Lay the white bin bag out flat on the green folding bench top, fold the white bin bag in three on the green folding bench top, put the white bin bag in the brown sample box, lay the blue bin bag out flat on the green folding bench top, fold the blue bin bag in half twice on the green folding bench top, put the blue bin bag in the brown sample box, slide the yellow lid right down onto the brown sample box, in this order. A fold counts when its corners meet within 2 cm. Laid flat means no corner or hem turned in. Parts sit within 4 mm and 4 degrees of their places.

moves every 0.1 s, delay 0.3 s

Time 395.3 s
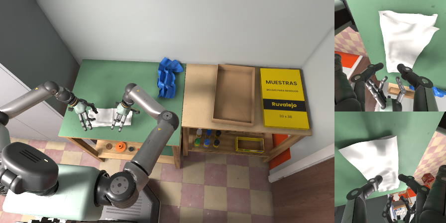C565 R409821396452587489490482402035t500473645i523602629m500526647r477601631e489736347 L372816397547586480511516598030t500525645i523397629m500477647r477397629e287735360

R500515500 L508515500
R500511500 L506513499
R500507499 L504512499
R500503499 L501510499500500500500
L500508499
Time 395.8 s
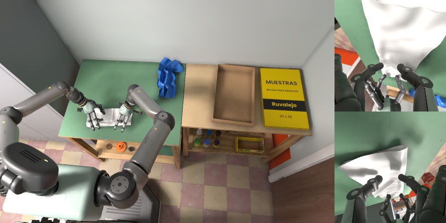C565 R410830398451586487489479403035t500473645i523602629m500526647r477601631e485740349 L379826400548585477511521597030t500525645i523397629m500477647r477397629e297740364

L499505499
L497503499
R501499499 L493501499
L490500499
L487500498
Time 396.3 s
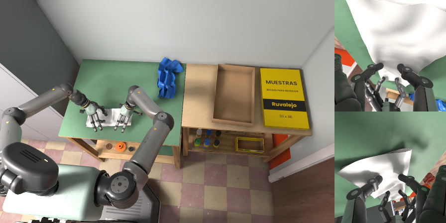C565 R410832398451586487489479403035t500473645i523602629m500526647r477601631e484742349 L380831400548585476511521597030t500525645i523397629m500477647r477397629e299743364

L485499499
L485499499
L485499499
L484499499
L485499499
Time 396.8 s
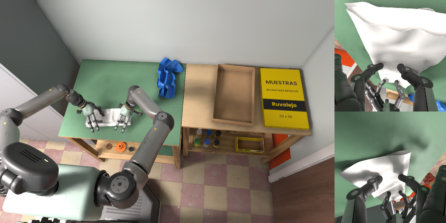C565 R410832398451586487489479403035t500473645i523602629m500526647r477601631e484742349 L374832400548585477511521597030t500525645i523397629m500477647r477397629e296743363

L487499499
L488499499
L492499499
L495499499
hold
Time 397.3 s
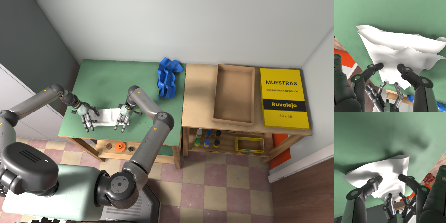C565 R410832398451586487489479403035t500473645i523602629m500526647r477601631e484742349 L366832400548585477511521597030t500525645i523397629m500477647r477397629e291742360

hold
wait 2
R500497499 L499496500
R499495498 L497492501
R499491498 L495487502
R498487497 L492484504
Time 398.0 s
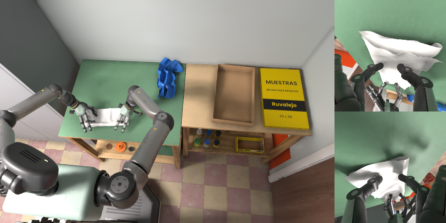C565 R410832398451586487489479403035t500473645i523602629m500526647r477601631e484742349 L363832400548585477511521597030t500525645i523397629m500477647r477397629e289741360

R496482496 L487484508
R495478495 L483488510
R493477496 L481494512
R493479496 L482501511
R496486496 L487508508
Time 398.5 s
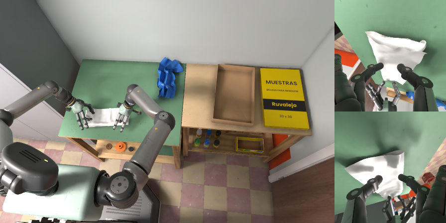C565 R409827397451586487489479403035t500473645i523602629m500526647r477601631e486739348 L359826402548585477511521597030t500525645i523397629m500477647r477397629e287738360

R498492498 L492512504
L496513501
L498513500
R501499498 L498510500
L499505499
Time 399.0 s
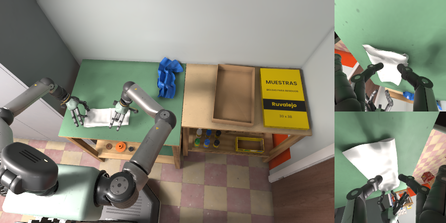C565 R406818396452587487489479403035t500473645i523602629m500526647r477601631e487736349 L350827408548584476511521597030t500525645i523397629m500477647r477397629e289737361

hold
R500499499
L500494499
L500489499
L502483498
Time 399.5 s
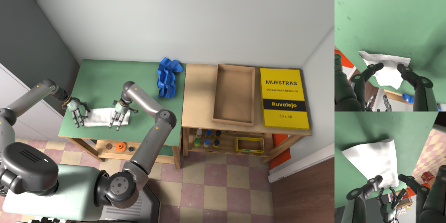C565 R406818396452586487489479403035t500473645i523602629m500526647r477601631e487736349 L350832408548584477511521597030t500525645i523397629m500477647r477397629e291739361

L504479495
L508477490e493487499
L512478486e493490498
L515480483
L516483482
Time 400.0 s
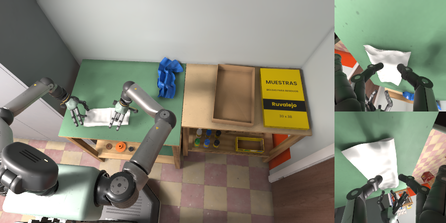C565 R406818396451586487489479403035t500473645i523602629m500526647r477601631e487736349 L350826408548585477511521597030t500525645i523397629m500477647r477397629e288736360

L513488486
L508492491
L504496495
hold
hold
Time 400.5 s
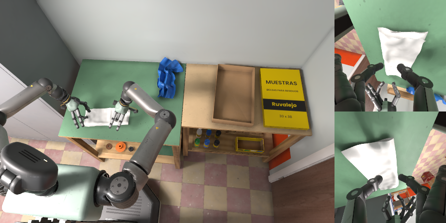C565 R406818396451586487489479403035t500473645i523602629m500526647r477601631e487735349 L357817401548585477511521597030t500525645i523397629m500477647r477397629e283733358

hold
hold
R502500500 L505500499
R505502501 L512501500
R508505503 L522504502
R511508505 L531506503
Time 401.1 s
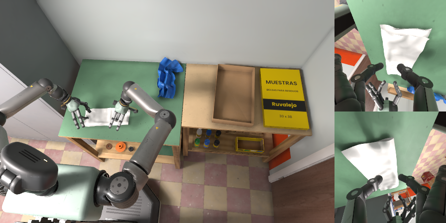C565 R406818396451586487489479403035t500473645i523602629m500526647r477601631e487735349 L358815399548585477511521597030t500525645i523397629m500477647r477397629e283733358

R513510507 L538508504
R514511508 L540508504
R512511507 L538508503
R509512505 L534509502
R506513502 L527510501
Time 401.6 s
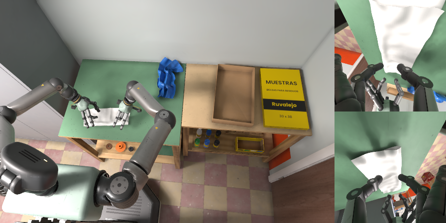C565 R411822399451586487489479403035t500473645i523602629m500526647r477601631e486736349 L374819402548584476511521597030t500525645i523397629m500477647r477397629e292736363

R503513501 L521510500
R501513500 L516510499
R501511500 L513510499
R500508499 L509511499
R500504499 L504510499
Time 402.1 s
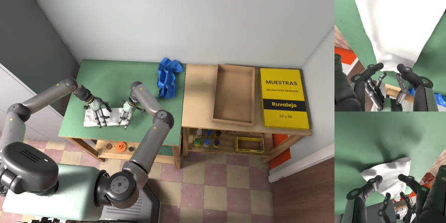C565 R415830402451586487489479403035t500473645i523602629m500526647r477601631e484739349 L389825403548585476511521597030t500525645i523397629m500477647r477397629e307740367

L498509499
Rt500499500 L494507499
L488504500
L483501500
L480500500
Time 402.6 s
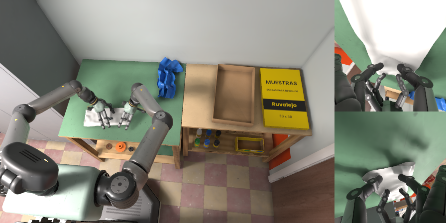C565 R415833402451586487489479403035t500473645i523602629m500526647r477601631e483741349 L392831403548585476511521597030t500525645i523397629m500477647r477397629e311743368

Rt500498500 L479500500
R500500498 L478499501
L478499500
L478499500
L478499500
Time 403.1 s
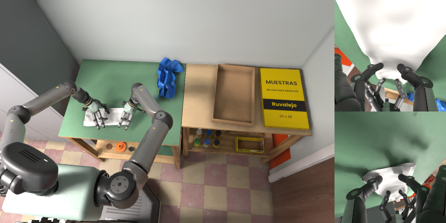C565 R415833402451586487489479403035t500473645i523602629m500526647r477601631e483741349 L383832404548585477511521597030t500525645i523397629m500477647r477397629e305743366

L479499501
L479500501
L479499501
L478499502
L479499503
